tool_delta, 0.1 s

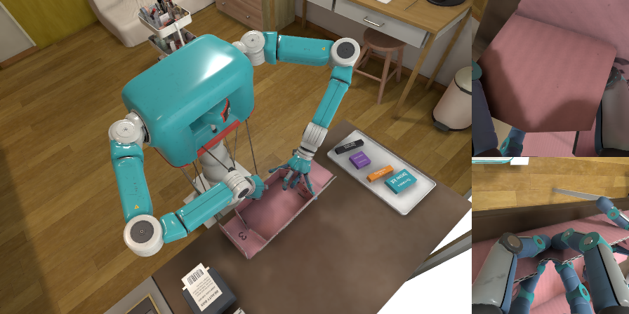R -42 932 478, 31 88 37, 95 -28 -12, 0, tips 0 -9 121, 11 0 120, 0 5 123, -5 0 122. L 62 948 486, -45 71 -54, 53 70 48, 39, tips 0 26 123, 94 0 110, 0 -27 123, -103 0 101. Base. Camera 1739, -12 82 55, 99 14 0

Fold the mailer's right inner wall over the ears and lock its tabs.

R499498508501500499499t500529475i466500465m500461454r538500456 L504501507501499503511t500511502i500500499m500500500r502500501 B500500500
